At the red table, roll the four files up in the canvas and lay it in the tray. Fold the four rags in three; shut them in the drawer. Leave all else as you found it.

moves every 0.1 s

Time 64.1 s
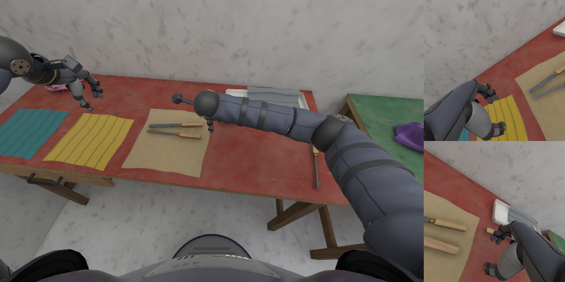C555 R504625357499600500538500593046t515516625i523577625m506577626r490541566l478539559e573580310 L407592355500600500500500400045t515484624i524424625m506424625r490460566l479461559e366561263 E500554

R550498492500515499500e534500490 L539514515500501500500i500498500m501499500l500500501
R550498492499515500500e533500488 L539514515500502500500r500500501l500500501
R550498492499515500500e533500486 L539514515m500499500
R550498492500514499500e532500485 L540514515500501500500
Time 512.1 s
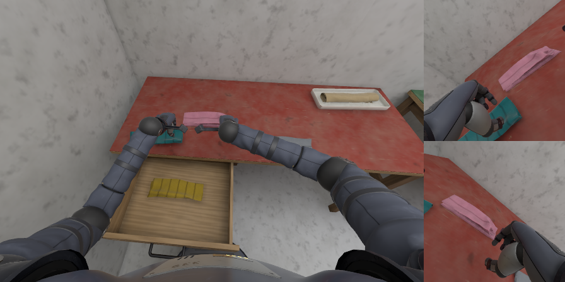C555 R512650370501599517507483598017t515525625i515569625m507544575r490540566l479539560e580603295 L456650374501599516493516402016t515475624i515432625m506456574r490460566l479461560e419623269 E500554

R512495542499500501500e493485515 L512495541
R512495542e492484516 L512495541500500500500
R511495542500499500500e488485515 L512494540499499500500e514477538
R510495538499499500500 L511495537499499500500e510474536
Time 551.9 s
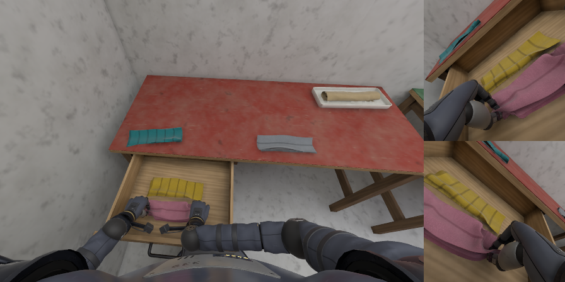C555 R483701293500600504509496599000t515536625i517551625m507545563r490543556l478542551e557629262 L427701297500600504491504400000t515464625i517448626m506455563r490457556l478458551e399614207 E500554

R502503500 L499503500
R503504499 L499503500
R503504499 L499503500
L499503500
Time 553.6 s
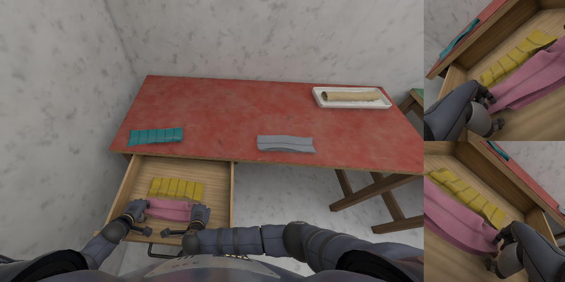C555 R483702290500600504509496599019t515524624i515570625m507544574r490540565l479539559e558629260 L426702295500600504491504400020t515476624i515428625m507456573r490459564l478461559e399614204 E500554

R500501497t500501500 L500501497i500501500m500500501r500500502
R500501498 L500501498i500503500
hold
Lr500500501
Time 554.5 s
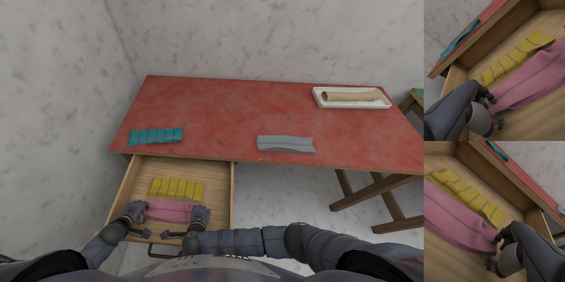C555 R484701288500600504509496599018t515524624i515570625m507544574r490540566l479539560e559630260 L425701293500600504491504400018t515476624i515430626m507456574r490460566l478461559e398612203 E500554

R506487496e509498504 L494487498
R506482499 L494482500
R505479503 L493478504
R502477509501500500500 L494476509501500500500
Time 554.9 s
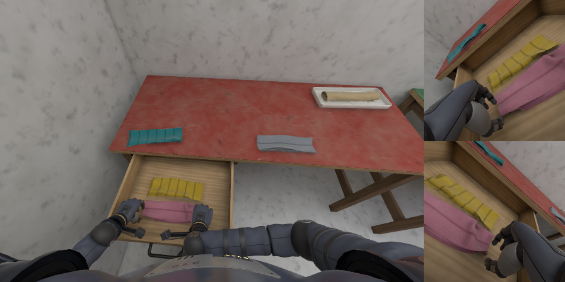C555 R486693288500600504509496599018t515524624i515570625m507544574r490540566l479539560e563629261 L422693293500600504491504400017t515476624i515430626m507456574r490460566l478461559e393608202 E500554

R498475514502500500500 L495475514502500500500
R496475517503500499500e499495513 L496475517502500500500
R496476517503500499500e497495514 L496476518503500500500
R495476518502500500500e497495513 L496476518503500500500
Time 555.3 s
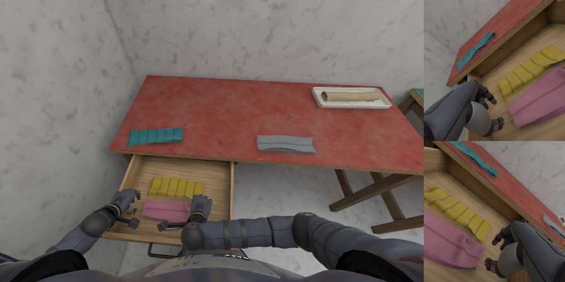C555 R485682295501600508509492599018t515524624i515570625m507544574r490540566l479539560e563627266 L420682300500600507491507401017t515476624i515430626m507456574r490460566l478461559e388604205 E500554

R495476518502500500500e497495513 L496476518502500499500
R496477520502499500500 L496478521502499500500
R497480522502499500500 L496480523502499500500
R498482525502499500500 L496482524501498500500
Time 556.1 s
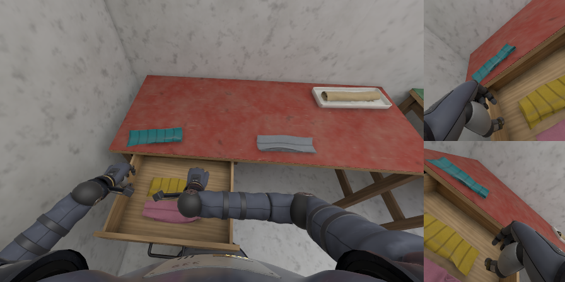C555 R482664315500599512505488599018t515524624i515570625m507544574r490540566l479539560e562621279 L417664321500599512495512401017t515476624i515430626m507456574r490460566l478461559e381603220 E500554

R498484525501498500500e499490516 L496484526501498500500
R498485523501498500500 L496485524501498500500
R498486521501498500500 L496486521501498500500
R499489518 L497489518
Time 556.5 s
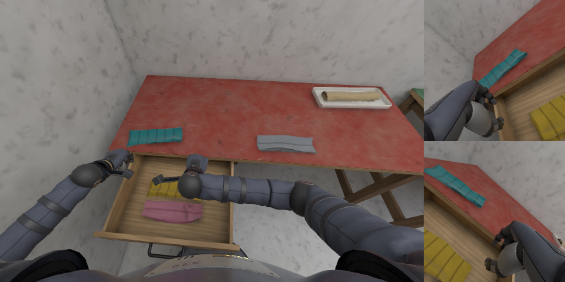C555 R481657326500599514502486599018t515524624i515570625m507544574r490540566l479539560e562617285 L415657331500599513499513401017t515476624i515430626m507456574r490460566l478461559e380604228 E500554

R500492514500499500500 L498491514501499500500
R500494511 L499494511
R500496507501499500500 L500496507500499500500
R499498503 L500498503
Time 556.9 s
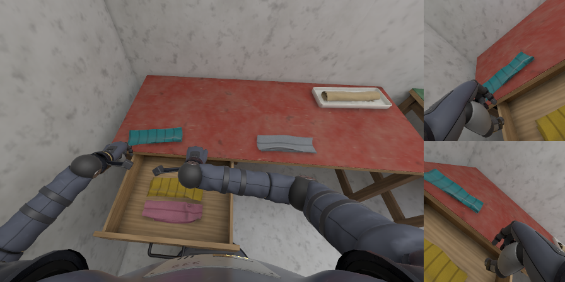C555 R481653331500599514501486599018t515524624i515570625m507544574r490540566l479539560e562615287 L414653336500599514500514401017t515476624i515430626m507456574r490460566l478461559e380605233 E500554

R500500501 L500500501
hold
hold
B500500501
B500500511
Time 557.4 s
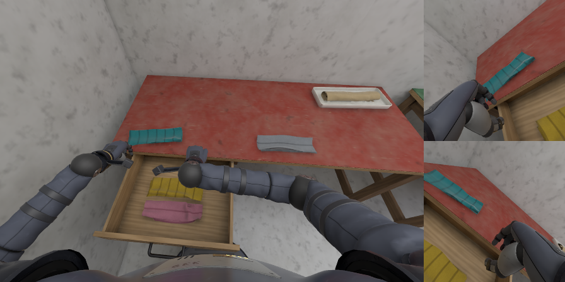C555 R481653331500599514500486599018t515524624i515570625m507544574r490540566l479539560e562615287 L414653337500599514500514401017t515476624i515430626m507456574r490460566l478461559e380605233 E500554

B500500528
L499501499 B500500545
R498500499 L498501498 B500500554
B500500553
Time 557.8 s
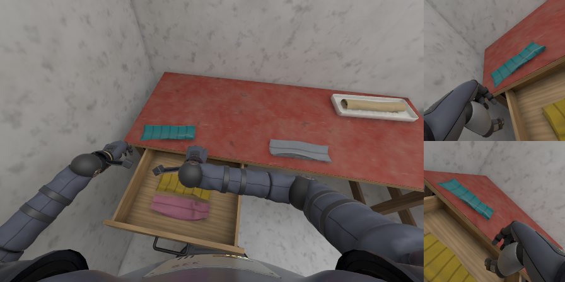C555 R481653331500599514500486599018t515524624i515570625m507544574r490540566l479539560e562615287 L414653336500599513500513401017t515476624i515430626m507456574r490460566l479461559e380605233 E500554

B500500542
B500500525
L502500501
L502501502500500500500
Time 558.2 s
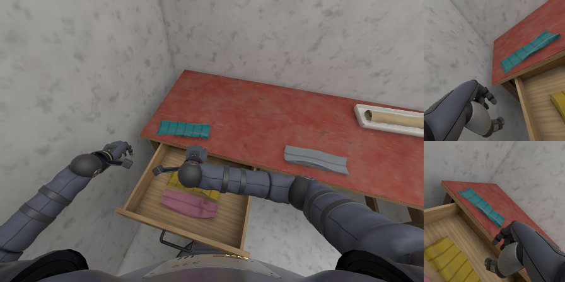C555 R481653331500599514500486599018t515524624i515570625m507544574r490540566l479539560e562615287 L414653337500599514500514401017t515476624i515430626m507456574r490460566l479461559e380605233 E500554

L501501501
R501501500
hold
hold
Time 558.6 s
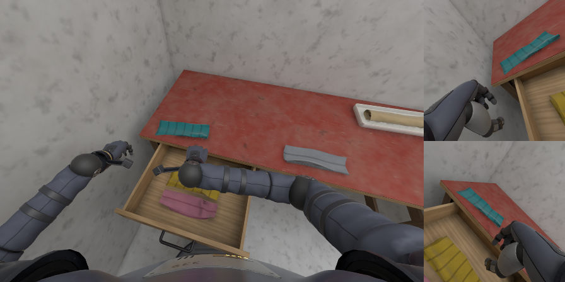C555 R481653331500599514500486599018t515524624i515570625m507544574r490540566l479539560e562615287 L414653337500599514500514401017t515476624i515430626m507456574r490460566l479461559e380605233 E500554

R501501504 L502501504i500501500
R502501509i500499500 L504501509500501500500
R502502515500501500500 L506502515
R503502521500502500500 L508503520500501500500
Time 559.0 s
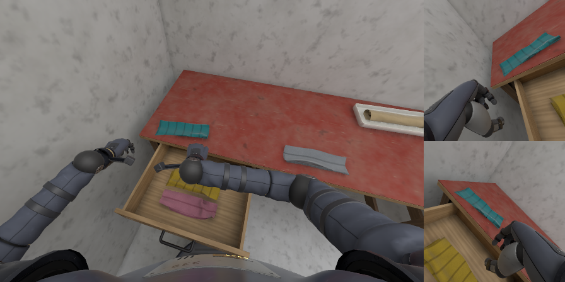C555 R482653335500599514501486599017t515524624i515569625m507544574r490540566l479539560e562614288 L416653340500599514499514401017t515476624i515431626m507456574r490460566l479461559e382606236 E500554

R503502527500502500500 L510502527500502500500
R504503531500502500500 L512502531500502500500
R505503534500502500500e496490511 L514503534500502500500
R505502536500502500500e495489512 L514503536500503500500
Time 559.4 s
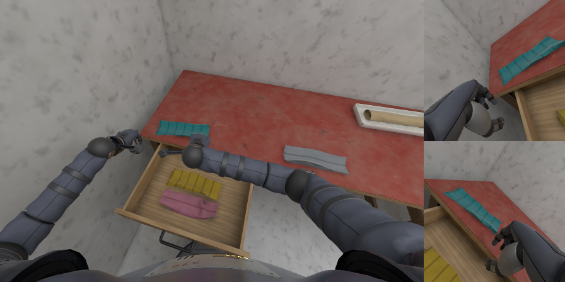C555 R484654348501599514504486599017t515524624i515569625m507544574r490540566l479539560e560611292 L421654353501599513496513401017t515476624i515431626m507456574r490460566l479461559e388611249 E500554

R505502537500503500500e493490511 L514502537501503500500
R505503536500503500500e492490510 L514502536501502500500
R505502536e490489510 L514502536500502500500
R505502536501502500500e489489509 L514502536500503500500
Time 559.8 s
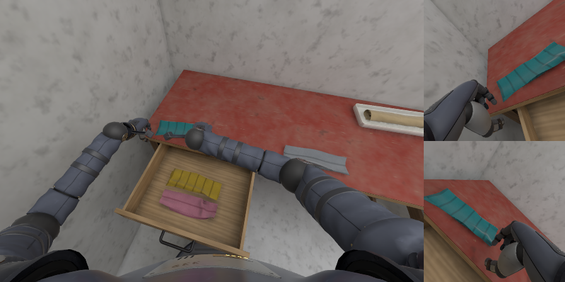C555 R486655364501599514507486599017t515524624i515569625m507544574r490540566l479539560e556606296 L427655370501599513492513401017t515476624i515431626m507456574r490460566l479461559e396613264 E500554

R505503535501503500500e487489509 L513502535501503500500
R504503532500503501500 L512503532501502500500
R503507525 L509507525
R503511518 L507511517500501500500
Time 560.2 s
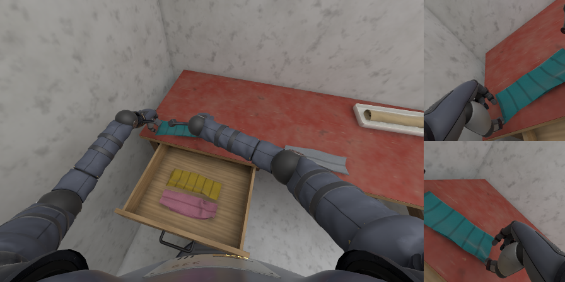C555 R487657378501599513511487598017t515524624i515569625m507544574r490540566l479539560e550602300 L432657383502599513489514402017t515476624i515431626m507456574r490460566l479461559e405611276 E500554

R502511510 L504511510
R501509504501501500500e496496503 L502510504
R500506500 L500507500
hold
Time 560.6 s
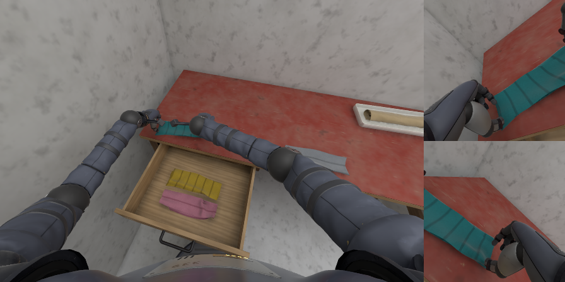C555 R488660381501599514512486598017t515524624i515569625m507544574r490540566l479539560e548600301 L433660386502599513488514402017t515476624i515431626m507456574r490460566l479461559e407611279 E500554

hold
R501501500
hold
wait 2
L500500500
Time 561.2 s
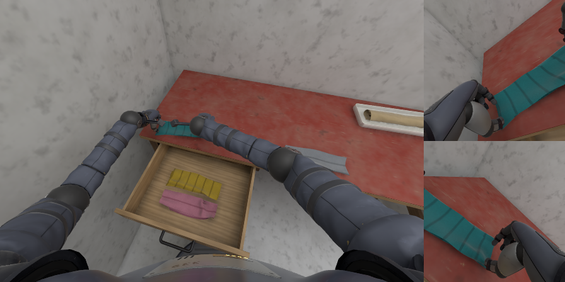C555 R488660381501599514512486598017t515524624i515569625m507544574r490540566l479539560e548601301 L433660386502599514489514402017t515476624i515431626m507456574r490460566l479461559e407611279 E500554

R500500500e502504502 Le498505500
Re504509503 Le496509500
Re505512503 L500500500e495512501
Re505512504 Le495513501
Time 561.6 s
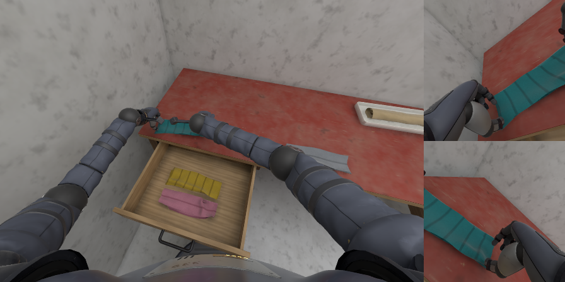C555 R488656381501599514512486598017t515524624i515569625m507544574r490540566l479539560e549600302 L433656386502599514488514402017t515476624i515431626m507456574r490460566l479461559e406610279 E500554

Re505513504 Le495514501
Re504514504 Le495515502
Re504513504 Le496514502
Re503512504 L500501500e496513502
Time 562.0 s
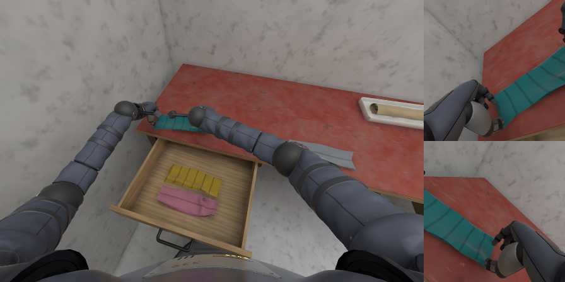C555 R488648381501599514512486598017t515524624i515569625m507544574r490540566l479539560e551597303 L433648386502599514489514402017t515476624i515431626m507456574r490460566l478461559e404609280 E500554

R500501500e502510503 Le497511502
Re502508502 Le498509501
R500501500 L500501500
hold
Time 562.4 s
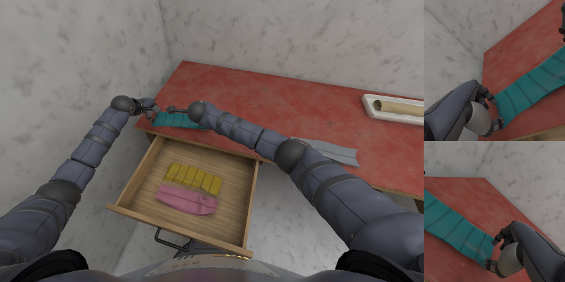C555 R488643381501599514512486598017t515524624i515569625m507544574r490540566l479539560e552596304 L433643386502599514489514402017t515476624i515431626m507456574r490460566l479461559e403608280 E500554

hold
R500502500499500500500t500491500i500509500 L501502501t500508500i500491500
R500502502t500483500i500517500 L501502502499500500500t500517500i500483500
R501501504498500500500t500476500i500524500 L501501504498500500500t500524500i500476500
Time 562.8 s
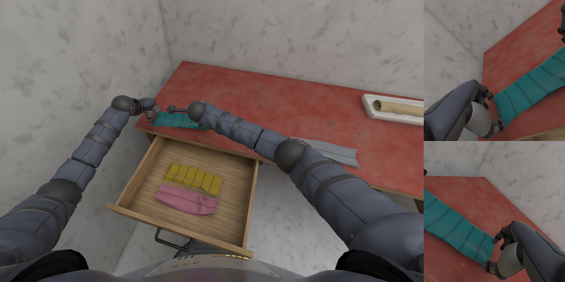C555 R488644381501599513512487598029t515517624i515577626m507544575r490540566l479539560e552596304 L433644387502599513489513402028t515483624i515423626m507456574r490460566l479461559e404607281 E500554

R501501504497500500500t501477500i500523500 L502500505498500501500t500523501i500478500
R501501504497500500500t500480499i500517499 L503500505497500501500t500520499i500482499
R500501504498500500500t500486498i500512497 L502501505497500500500t500513498i500488498
R501500505498500501500i500506498 L502501506497500500500
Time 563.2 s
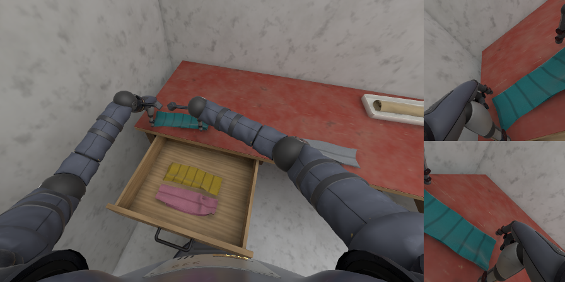C555 R488644383501600509512491599068t515490624i515602625m507544575r490540566l479539560e550594305 L434643389501600509488509401067t515509624i515397625m507456574r490460566l479461559e406606285 E500554

R501500505497500501500 L502502506497500500500
R501501505497500500500t500499500 L502500506498500500500
R501501505497500500500 L502501505498500501500
R501501505497500500500 L502501506497500501500
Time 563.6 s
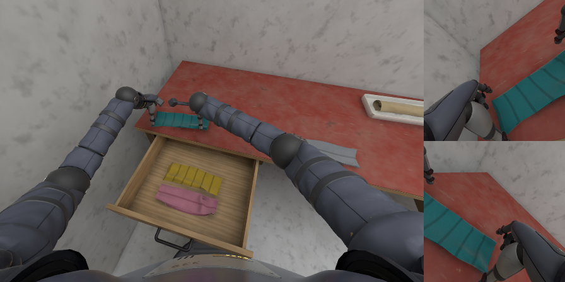C555 R489644385501600505512495599072t515487623i515604624m507544575r490540566l479539560e548592306 L435643391501600505488505401072t515512623i515395624m507456574r490460566l479461559e408604288 E500554

R501501505497500500500e498493504 L502501506497500500500
R501501505497499500500e499491506 L502500506497500500500
R501501505497500500500e498490504 L503501505497500500500
R501500505498500501500e497490505 L503500506498500501500
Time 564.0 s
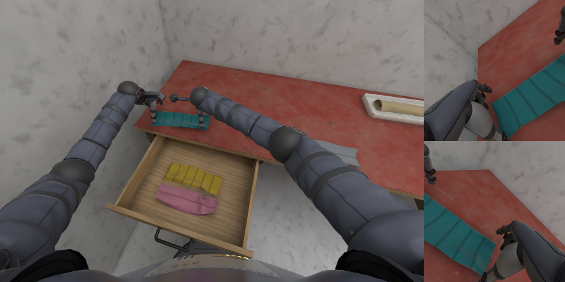C555 R489643387501600500512500599072t515488623i515604624m507544575r490540566l479539560e547588308 L436643394501600500488500401072t515512623i515395624m507456574r490460566l478461559e411601293 E500554

R501501504498500501500e497492504 L502501506498500501500
R502501505497500500500e495492503 L502501506497500500500
R501501504497500500500e494492503 L502501505497500500500
R500501503498500500500e496492503 L501501504
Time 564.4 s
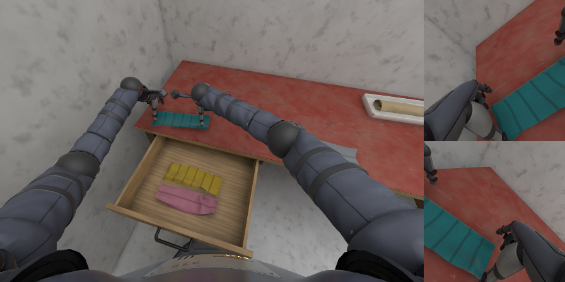C555 R490643389500600496511504599072t515488623i515604624m507544575r490540566l479539560e545585310 L437643396500600496488496401072t515512623i515395624m507456574r490460566l479461559e414598297 E500554

R500501502499500500500e497494502 L501501502499500500500
R501501501
hold
L500501500
hold
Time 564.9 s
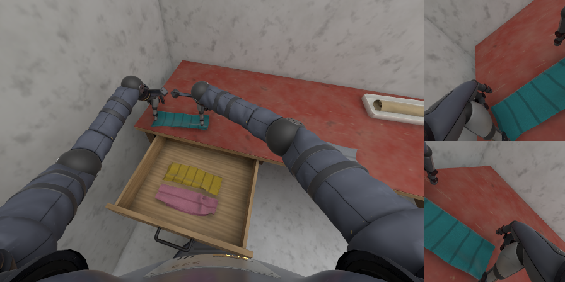C555 R490643390500600495511505599072t515488623i515604624m507544575r490540566l479539560e544583310 L437643397500600495488495401072t515512623i515395624m507456574r490460566l479461559e415598298 E500554

R500501500
R500505499 L500504499
R500509498499500500500e500499500 L500509498499500501500
R501514497e500498501 L501515497
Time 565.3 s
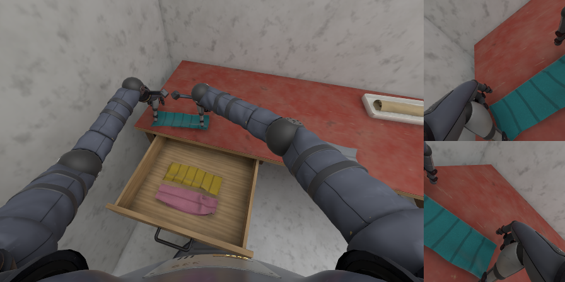C555 R490645389500600494511506599072t515488623i515604624m507544575r490540566l479539560e544583310 L437645396499600494488494401072t515512623i515395624m507456574r490460566l478461559e416598297 E500554

R501516497499500500500e500499499 L501517497499500500500
R501515496e499500500 L501515497
R501511497499500501500e499500501 L501511497
R501506499 L500506498
